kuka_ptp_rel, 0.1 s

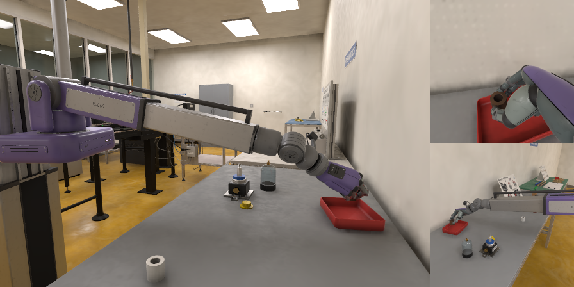R joints 13 79 306 31 -29 20, 981 -127 71, 43 55 -72, 78 -62 0, 26, tips 15 27 122, 24 68 123, 6 67 123, -8 28 65, -16 31 56. Torso joints 711. Base. Camera 642 -842 312, -7 99 -14, 100 7 -1

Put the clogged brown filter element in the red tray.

GRIP(11.5)
